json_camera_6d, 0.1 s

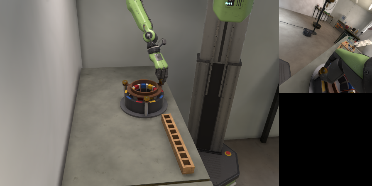R 112 -69 1334, 0 86 51, 42 46 -78, 10, tips 16 30 124, 16 66 126, 6 45 69, -10 42 62. Base. Camera 725, 2 -86 -50
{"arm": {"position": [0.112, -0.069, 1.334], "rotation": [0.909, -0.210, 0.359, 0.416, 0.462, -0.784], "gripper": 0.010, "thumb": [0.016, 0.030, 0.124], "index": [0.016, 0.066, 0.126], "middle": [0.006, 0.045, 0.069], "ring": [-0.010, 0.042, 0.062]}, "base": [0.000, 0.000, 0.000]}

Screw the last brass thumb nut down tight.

{"arm": {"position": [0.113, -0.070, 1.335], "rotation": [0.910, -0.210, 0.358, 0.415, 0.462, -0.784], "gripper": 0.015, "thumb": [0.015, 0.025, 0.124], "index": [0.015, 0.070, 0.126], "middle": [0.006, 0.045, 0.068], "ring": [-0.010, 0.042, 0.061]}, "base": [0.000, 0.000, 0.000]}
